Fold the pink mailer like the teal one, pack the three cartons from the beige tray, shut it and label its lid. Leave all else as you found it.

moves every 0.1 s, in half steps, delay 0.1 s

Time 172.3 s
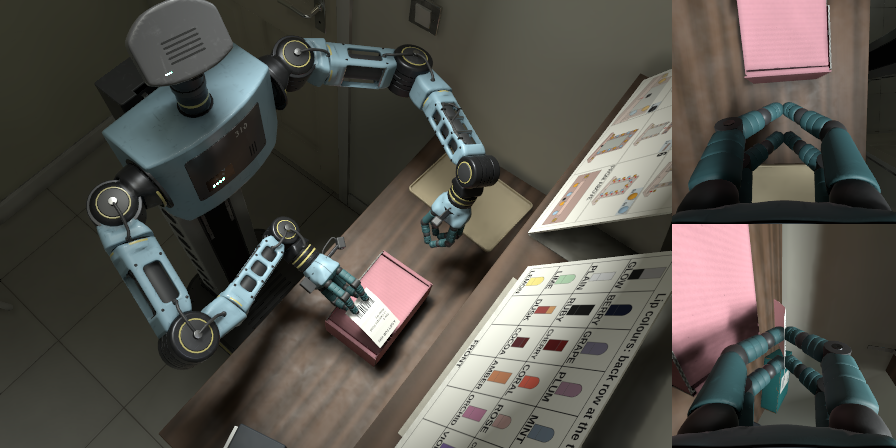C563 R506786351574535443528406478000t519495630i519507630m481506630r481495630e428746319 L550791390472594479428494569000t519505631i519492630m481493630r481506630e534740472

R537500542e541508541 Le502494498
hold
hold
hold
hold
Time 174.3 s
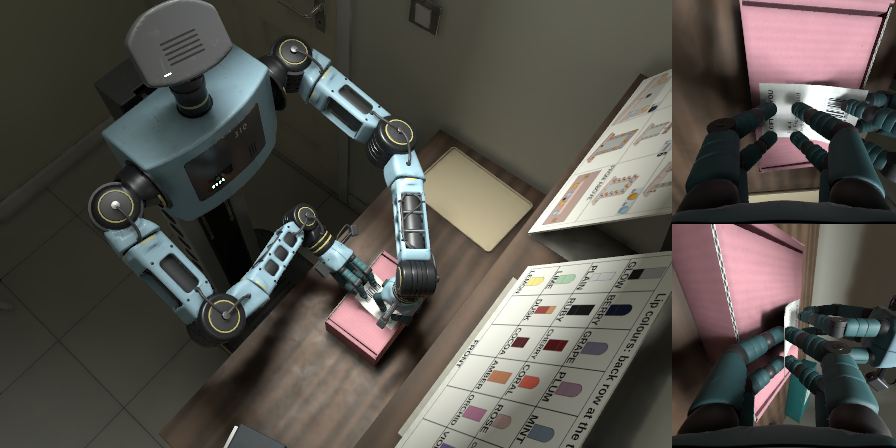C563 R510802363568550446539413469000t519495630i519507630m481506630r481495630e435755330 L525803351490599509422486561014t519515631i519485631m481485631r481515631e522742423

L496524504496500496500e500510504
L496518504e498510502
Lm500498501e498506500
L496516504i500497502m500497502
hold
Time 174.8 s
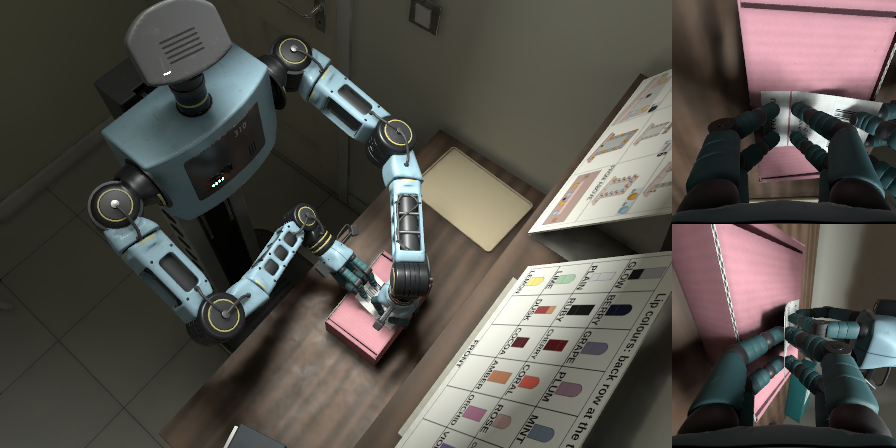C563 R510802363568550446539413469000t519495630i519507630m481506630r481495630e435755330 L525806351493600506422491561011t519515631i519488629m481488629r481514631e522743424

Li500495503m500496503
Lm500495503
Li500494503m500494503
Rt500506497i500488494m500488494r500508496 Li500494503m500494503
Rt500502499i500496498m500496498r500503499 Li500493504m500493504
Rt500499500i500501500m500501500r500499500
Rt500497500i500503500m500503500r500497500 Li500492504m500492504
Rt500495500i500505500m500505500r500495500
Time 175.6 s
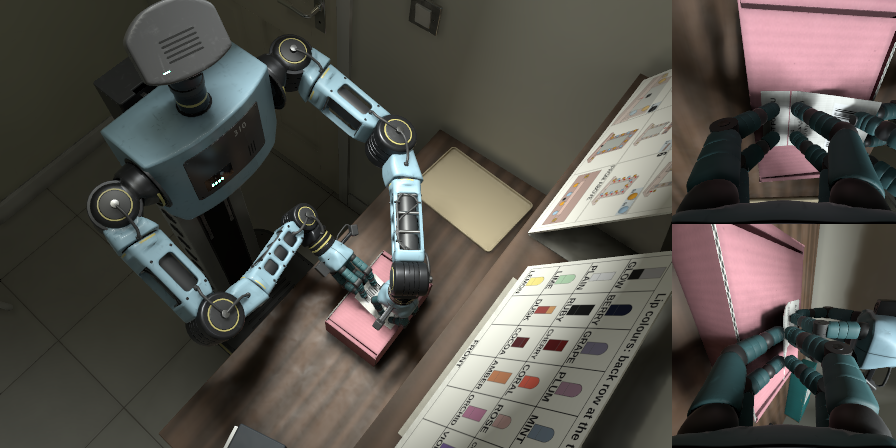C563 R510802364568550446539413469000t519493631i519508631m481508631r481493630e435755330 L525805351493600506422491561011t519515631i519488631m481488631r481514631e522743424

Rt500490500i500507500m500507500r500491500 Li500491503m500492503
Rt500490500r500490500
Rt500492500r500492500 Lm500491503
Rr500494500 Li500490503
R496500502i500499500m500499500r500499500 Lm500490503
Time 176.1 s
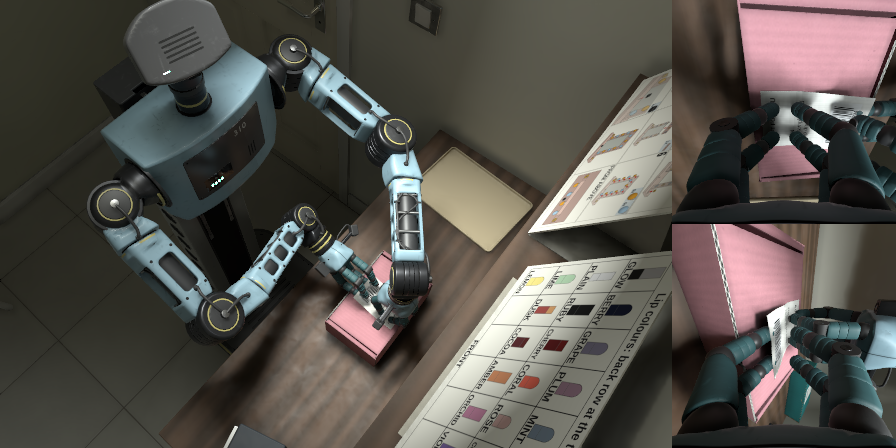C563 R510802363568550446539413469017t519481631i519515631m481514631r481482631e435755330 L525805351493600506422491561011t519515631i519487631m481487631r481514631e522743424

R492500505t500505499i500493498m500493498r500508498
R490498507t500510497i500487495m500487495r500516495 Li500489503
R489498509t500512496i500486494m500486494r500517494 Lm500489504
R487496511t500507497i500492496m500492496r500511495 Li500488504m500489504
R483496513t500503499i500498500m500498500r500505498 Lm500488504
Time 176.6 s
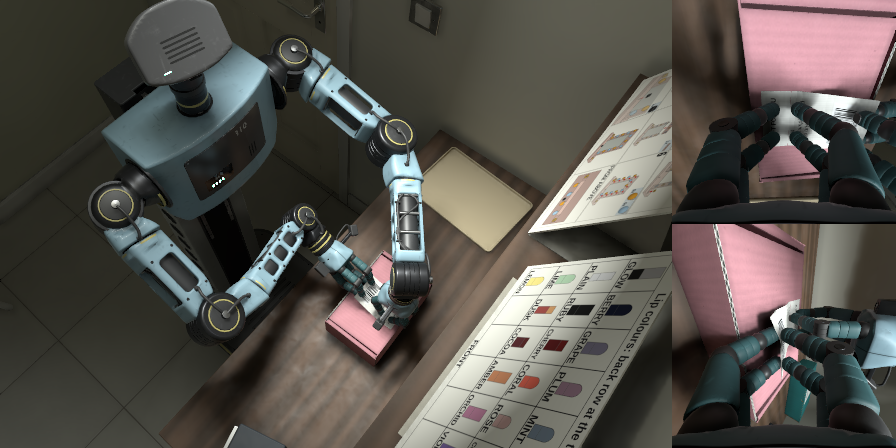C563 R509802364568550446539413469000t519489629i519504627m481504627r481491629e435755330 L525806351493600506422491561011t519515631i519488630m481488630r481514631e522743424

R483496513t500500501i500502502m500500501r500502500 Li500487504m500487504
R485498513t500499501i500503502m500502501r500500501 Li500485505m500485505
R479496519i500503502m500502502 Li500484505m500484505
R470496526t500501500m500503502 Li500483505m500483505
R464494533t500501500i500502502r500502499 Li500482505m500482505
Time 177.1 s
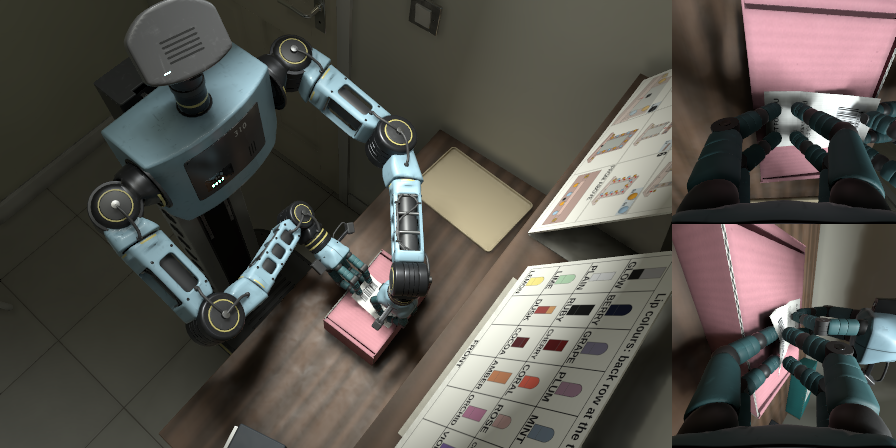C563 R507802365568550446539413469003t519487631i519506629m481506629r481488631e434756330 L524806351492600506422490562009t519515631i519490630m481490630r481514631e522743424

R464494531e505504508 Li500481505m500480505
R474496524m500501501 Li500480505m500480505
R489500509t500501500 Lm500483504
Ri500501500 Li500483504
Rr500499500
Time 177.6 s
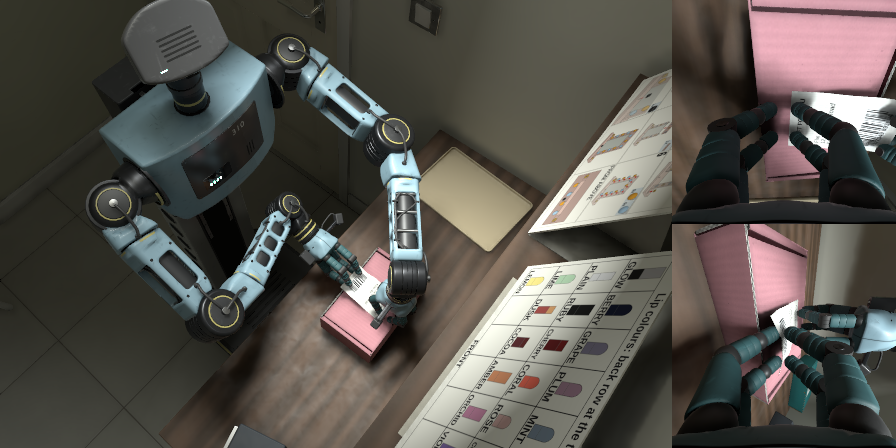C563 R501801370568550446539413469004t518488631i519508630m481508630r481490630e435757331 L524805351492600506422491562014t519515631i519485631m481486631r481514631e522743424

Rm500501500
hold
hold
R504502498
R504502496
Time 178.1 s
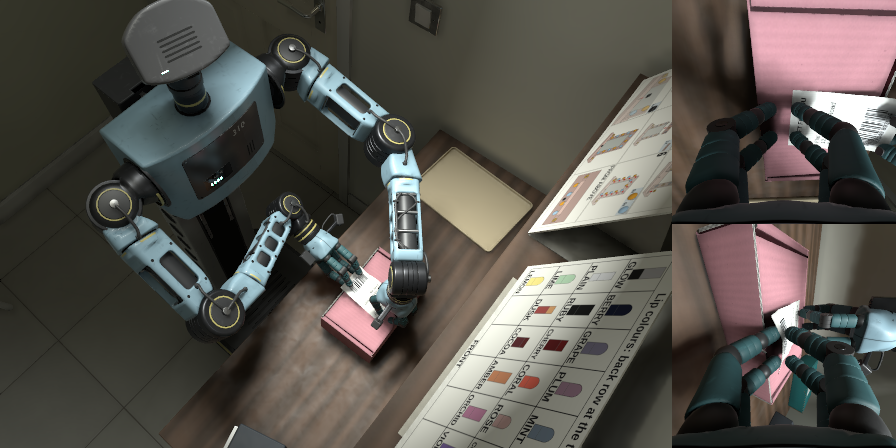C563 R501801370568550446539413469004t518489631i519509630m481509630r481489631e435757331 L524805351493600505422491562014t519515631i519484631m481485631r481514631e522743424

Rt500499500 Li500485504
hold
Li500486504
hold
Lm500487503
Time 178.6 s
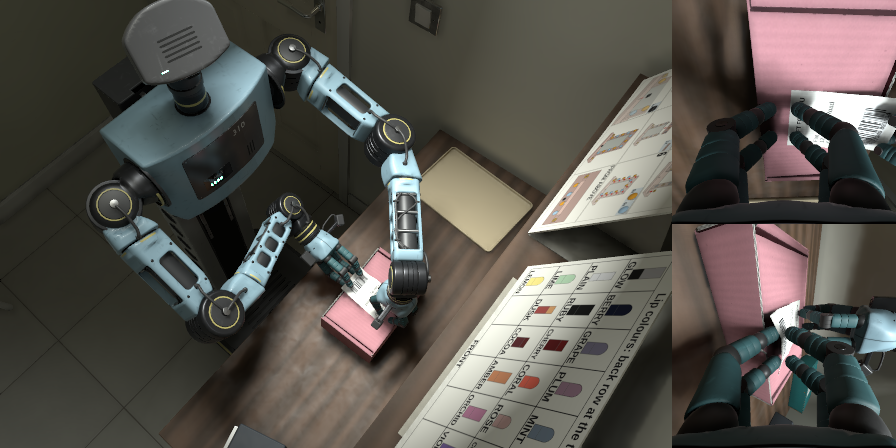C563 R502801370568550446539413469005t518488631i519509630m481509630r481489631e435757331 L524805351493600505422491562014t519515631i519484631m481485631r481514631e522743424

Rt500503499i500496499m500496499r500504499 L502512502
Rt500506497i500491496m500491496r500509496 L500496502502500500500i500487504
Rt500510496i500486494m500486494r500514494 L507484514500500498500
R502500500i500488494m500487494r500513494 L519482539496500494500m500491503
L531482570493498492500i500496501m500504500
